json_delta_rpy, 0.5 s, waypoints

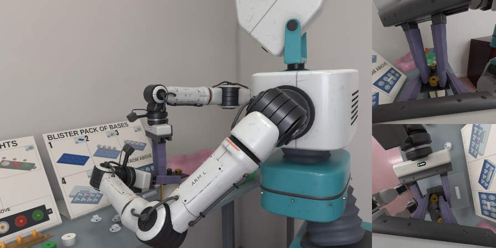R 484 51 129, 0 0 -100, 83 -56 0, 33. L 479 13 107, -16 -95 -26, -99 17 0, 72. Base. Camera -132 840 439, 54 -83 -15, -84 -54 -4

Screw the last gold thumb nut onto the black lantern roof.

{"right": {"position": {"x": 0.0, "y": 0.1, "z": 0.0}, "rotation": {"roll": 0.0, "pitch": 0.0, "yaw": -0.4}, "grip": 0.08}, "left": {"position": {"x": 0.0, "y": 0.1, "z": 0.1}, "rotation": {"roll": -0.3, "pitch": 0.0, "yaw": 0.0}, "grip": 0.48}, "base": {"forward": -0.3, "left": 0.0, "turn_left": 0.0}}
